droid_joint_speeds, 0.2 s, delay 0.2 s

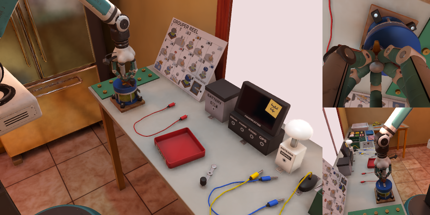R joints -1 34 105 0 41 -44, 585 5 162, 0 0 -100, 71 70 0, 18, tips 0 -16 146, 16 -5 146, 10 14 146, -11 13 146, -15 -5 146. Torso joints 804. Camera -23 -933 810, 52 61 -60, 73 -68 -5

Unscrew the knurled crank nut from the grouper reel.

[-0.01, -0.01, 0.01, 0.00, 0.01, -2.00, 0.98, 0.000, 0.000, 0.000, 0.000, 0.000, 0.000, 0.000, 0.000, 0.000, 0.000, 0.000, 0.000, 0.000, 0.000, 0.000, 0.000]
